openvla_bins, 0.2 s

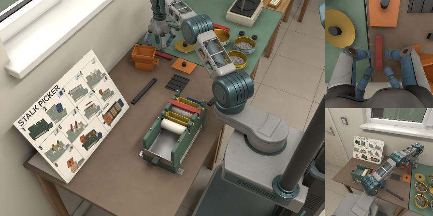R -12 -304 1651, 0 66 76, -96 21 -18, 52, tips 0 -36 157, 36 0 157, 0 36 158, -36 0 158. Camera 1115, 0 -66 -75

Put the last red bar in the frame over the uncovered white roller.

128 133 134 128 128 128 83 128 128 128 128 128 128 128 128 128 128 128 128
